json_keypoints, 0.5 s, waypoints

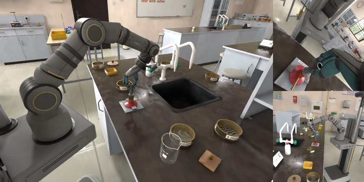R 448 -58 126, 1 1 -100, -83 56 0, 12, tips 13 26 104, 20 51 105, 5 50 105. Camera -61 -490 503, 68 52 -52, 62 -78 2
{"arm": {"points": [447.4, -59.7, 246.3, 461.6, -67.4, 126.4, 435.3, -49.5, 126.3], "thumb": [12.6, 26.2, 104.4], "index": [20.4, 50.7, 105.3], "middle": [5.2, 50.5, 105.0]}}

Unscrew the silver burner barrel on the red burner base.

{"arm": {"points": [448.3, -58.8, 249.6, 457.9, -60.0, 129.6, 438.1, -57.0, 129.6], "thumb": [10.5, 41.0, 99.5], "index": [18.6, 42.7, 102.3], "middle": [5.5, 44.9, 102.7]}}
